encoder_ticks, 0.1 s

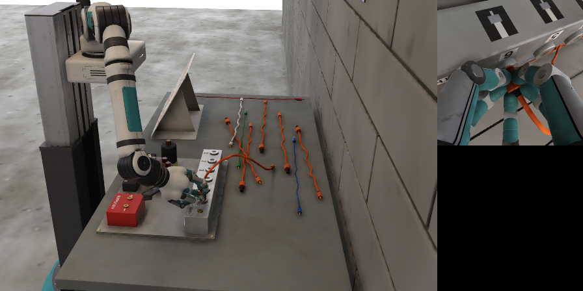R joints 66 74 74 56 66 -145, 456 -420 89, 61 51 -61, 48 38 79, 19, tips 0 -12 144, 13 -2 146, 11 17 146, -11 17 146, -13 -2 145. Torso joints 867. Base. Camera 629 -1648 832, -8 90 -42, 100 10 0
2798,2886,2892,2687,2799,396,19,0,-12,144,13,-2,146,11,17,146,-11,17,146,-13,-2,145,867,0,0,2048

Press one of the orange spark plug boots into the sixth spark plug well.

2795,2890,2892,2686,2794,397,4,0,-11,143,8,-2,144,8,12,144,-8,12,144,-8,-2,143,866,0,0,2048
